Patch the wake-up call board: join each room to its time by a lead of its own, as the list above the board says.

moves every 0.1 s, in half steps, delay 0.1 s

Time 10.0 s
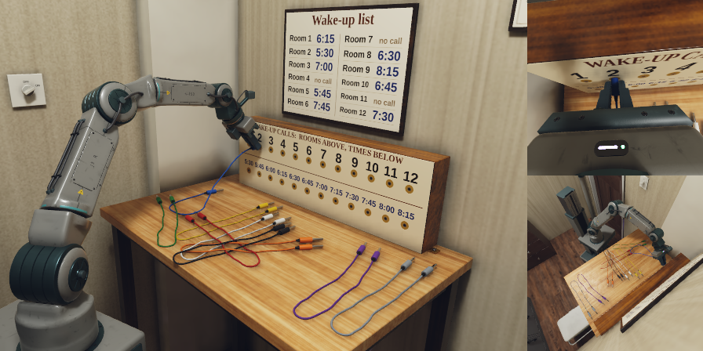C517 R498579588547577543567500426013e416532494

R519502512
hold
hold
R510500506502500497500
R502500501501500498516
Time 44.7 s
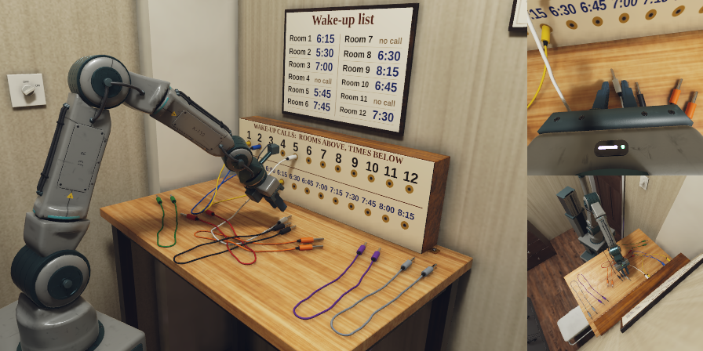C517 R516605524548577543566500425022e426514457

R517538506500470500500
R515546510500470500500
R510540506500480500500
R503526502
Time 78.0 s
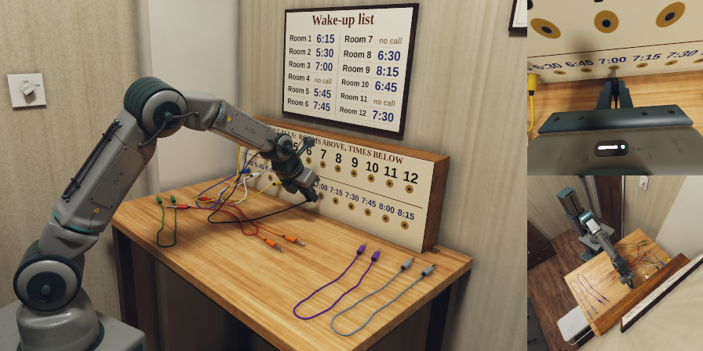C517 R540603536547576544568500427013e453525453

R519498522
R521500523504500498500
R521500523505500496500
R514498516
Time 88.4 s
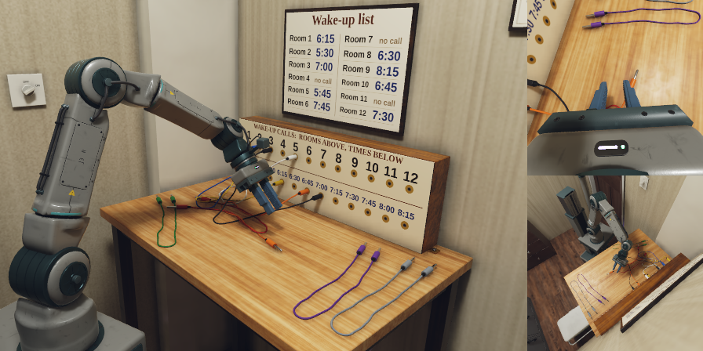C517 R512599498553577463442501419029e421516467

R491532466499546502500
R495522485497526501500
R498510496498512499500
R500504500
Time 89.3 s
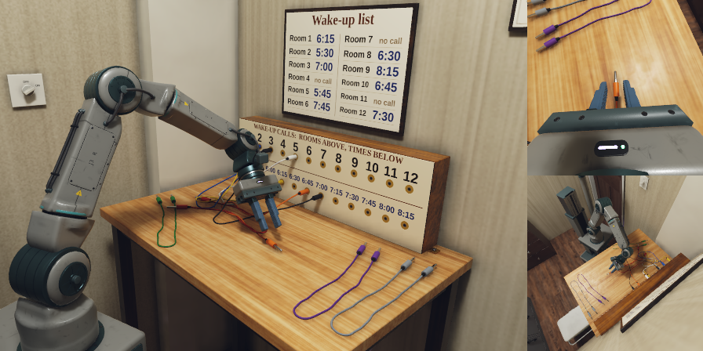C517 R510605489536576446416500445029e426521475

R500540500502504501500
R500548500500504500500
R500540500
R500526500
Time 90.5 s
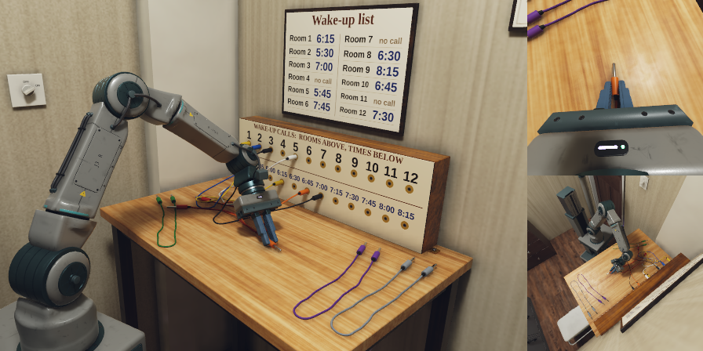C517 R510616489534576445415500447013e428525479

R506462502500480500500
R516446501500468500500
R535440501500454500500
R553440502500440500500
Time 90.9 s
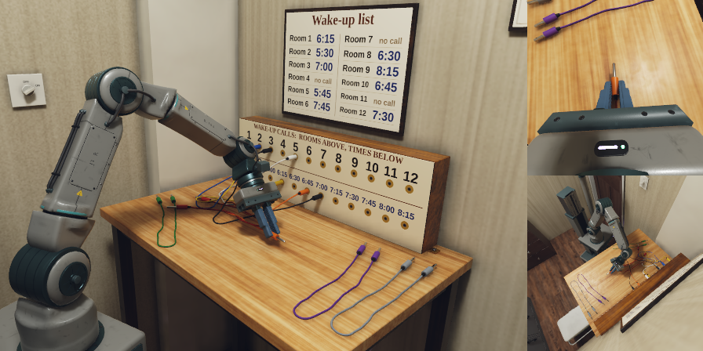C517 R511609490541577450423500436013e425521474

R568440505500428500500
R577442506500422500500
R579448505500420500500
R575450505501422498500
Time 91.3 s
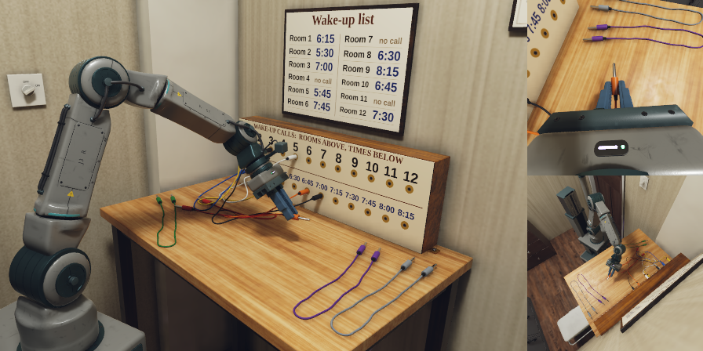C517 R525597491559577476463499407013e424515461

R569454503501430498500
R562458503501438498500
R559460504500442500500
R560462507500442500500
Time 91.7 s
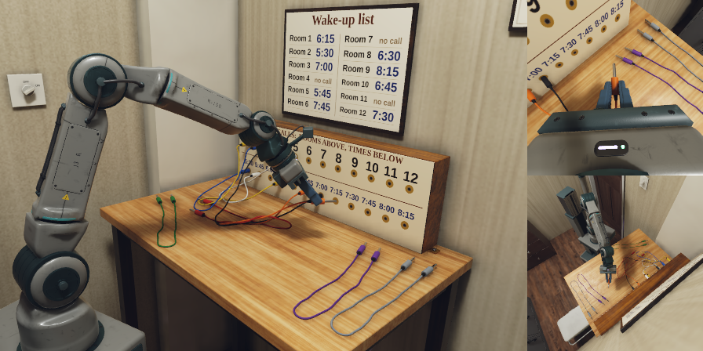C517 R539587492563577508513500401013e427513451

R563464509500442500500
R561470515501444498500
R562478525503450499500
R558490532502462501500
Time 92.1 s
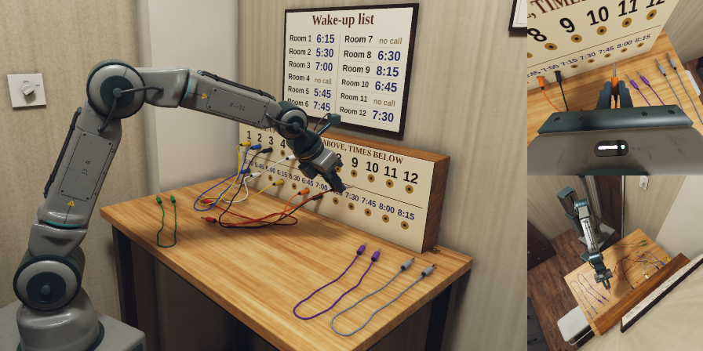C517 R552580494555577533552499414013e440516443

R546502532500478500500
R528504527501488498500
R514502516
R507500504
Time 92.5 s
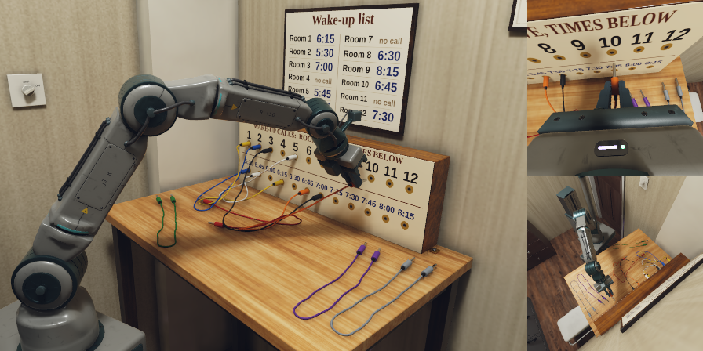C517 R561579501547577543568500426013e452523442

hold
hold
R500502500
hold
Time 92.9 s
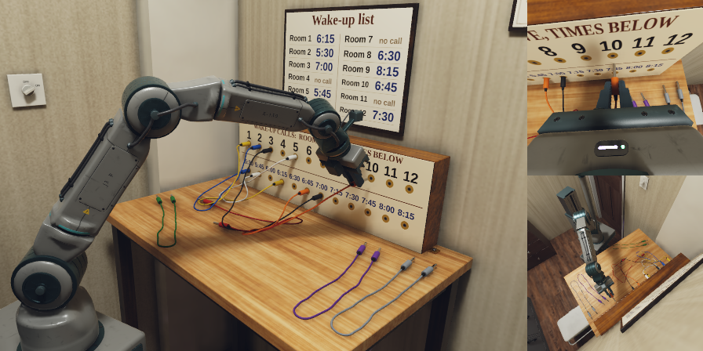C517 R562579501547576544568500426013e453524443

hold
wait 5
R507498507499498502500
R514498516499496502500
R519500519
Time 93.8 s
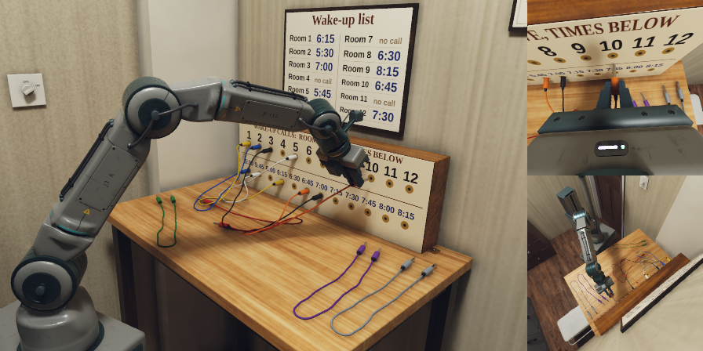C517 R563579502547577544568500427013e454524443

R517500518
R516500515
R518500516
R519500519501500498500
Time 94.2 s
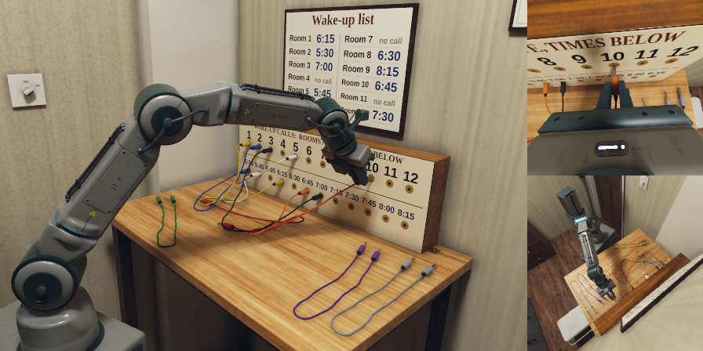C517 R566579505546577544569500428013e458527445

R519500522
R519500522
R521500523
R521500523503500495500
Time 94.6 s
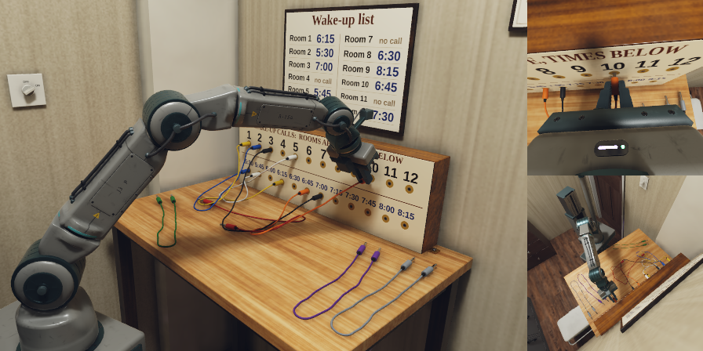C517 R569579508546578544569500427013e462531448

R514500518
hold
hold
R506500509504500498500
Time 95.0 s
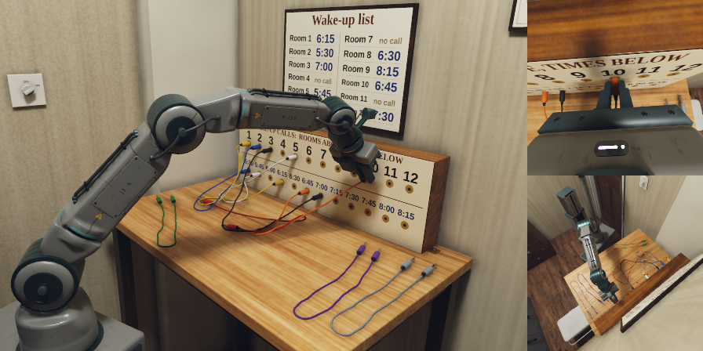C517 R571579509546577543569500427013e463532449

R501498503503500499516
hold
R501500498
hold
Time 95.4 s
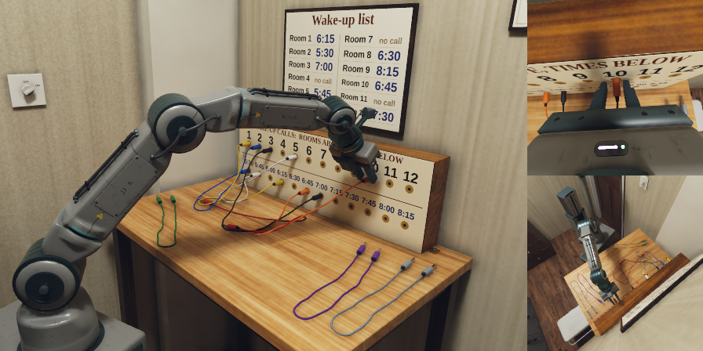C517 R571579510546577544569500427029e463532449

R498498496
R491494492
R484488485498498499500
R466482476498494499500
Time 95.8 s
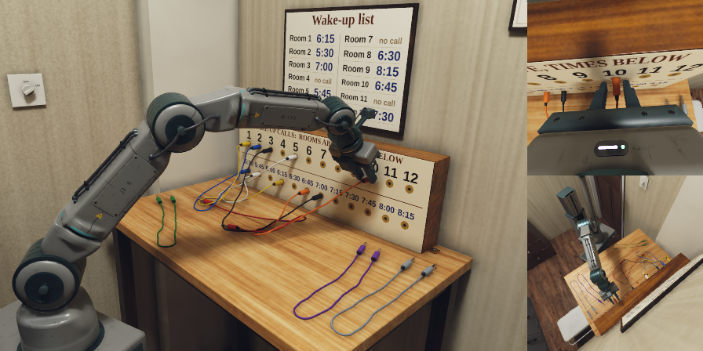C517 R570579509546577544569501427029e462531448

R444482472500486500500e458462457
R420490478500470500500
R400508489499452502500
R383528506499436502500
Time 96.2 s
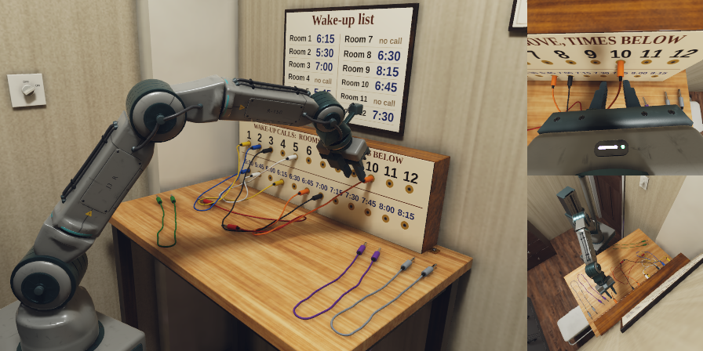C517 R559575504542577549576500436029e454524440

R376540514500424500500
R371546518502418501500
R368546519501416503500
R368546519499416502500
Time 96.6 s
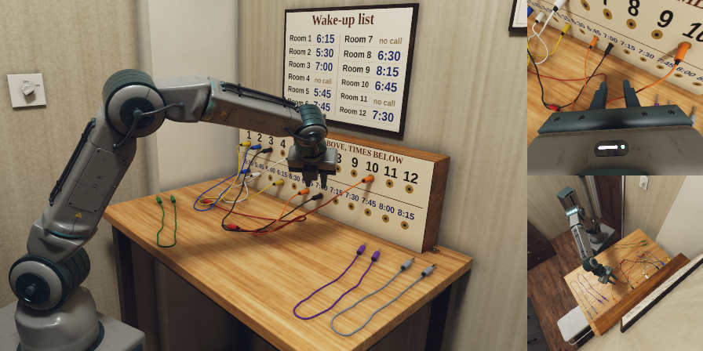C517 R534583506513577563598499481029e449520431

R369546517499418502500
R370546515499418502500
R373548515499418502500
R385550513501422503500
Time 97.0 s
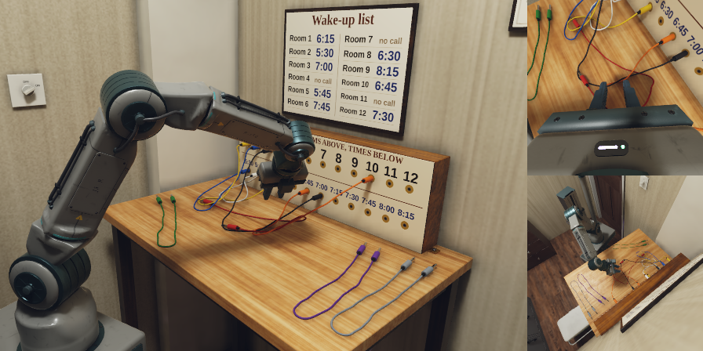C517 R506592509475577559592500539029e450521429

R404550510501430503500e538524507
R436544504500444500500
R465536504500460500500
R486522500499478502500
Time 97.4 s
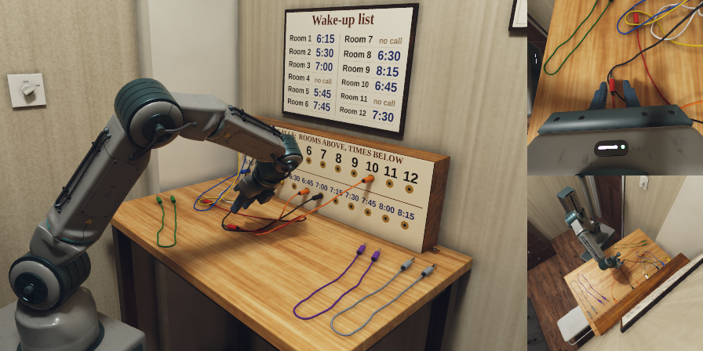C517 R486602511450577540562500578029e456525430

R496512500
R500502500500498500500
hold
hold
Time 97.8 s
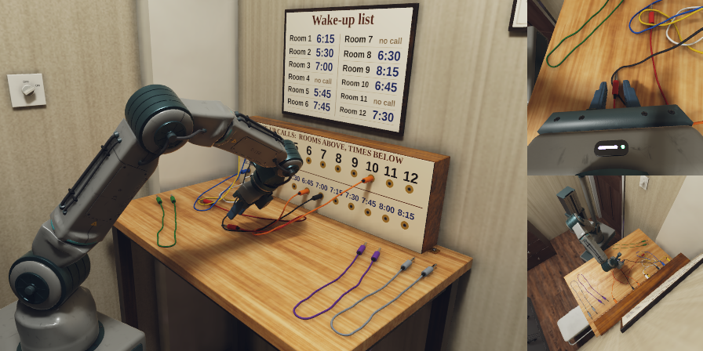C517 R484605511446576535554500584029e460527432

hold
R497512501500508500495
R496524502500514500500
R494536501500518500500
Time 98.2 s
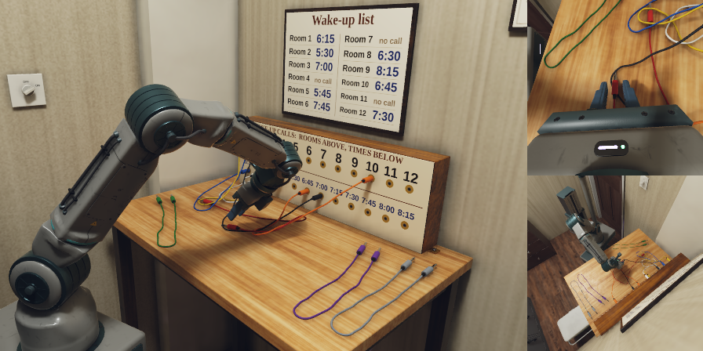C517 R484607511447576536557500582024e459527431

R494544501500518500500
R497538501
R500524500
R500512500
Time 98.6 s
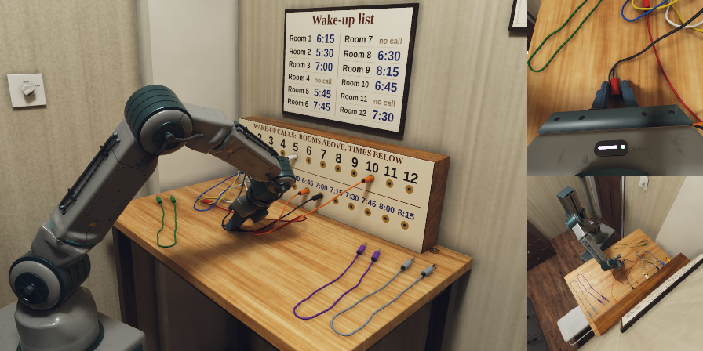C517 R483614511450576541564500577024e460527430

R500504500500500500476
hold
hold
hold
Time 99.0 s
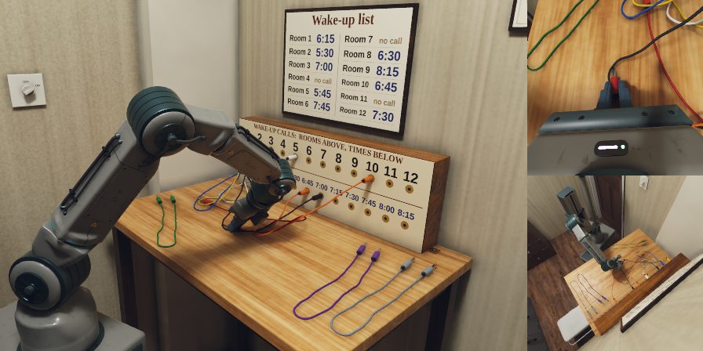C517 R484615511450576541564500577012e460528430

hold
R505498496
R511498490
R522498481
R528496475
R531494473
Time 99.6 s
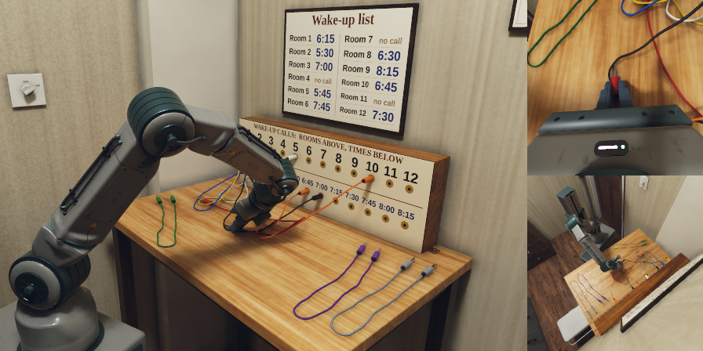C517 R486615509450576541564500577012e461528429

R530494474
R524496480
R517496485
R507492493498504499500
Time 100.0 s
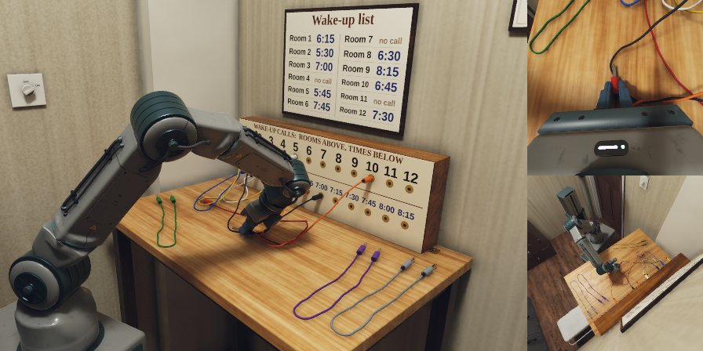C517 R492614504450576541564500577012e462530427

R504482498498508499500
R505464503500518500500
R513450506500530500500
R530442509500544500500
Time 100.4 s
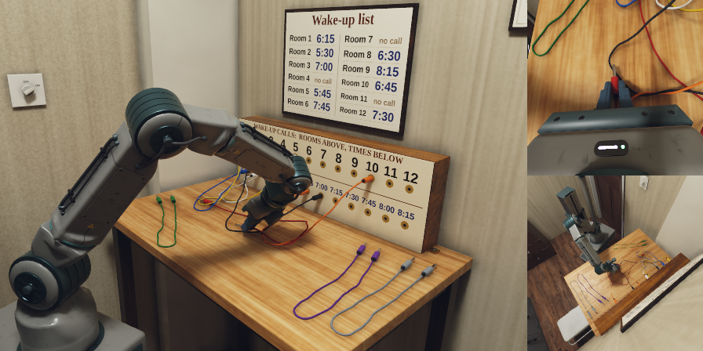C517 R494610503453577544569500572012e459527427

R546440513501558498500
R563442516503570499500
R573446520502576501500
R580448520500580500500
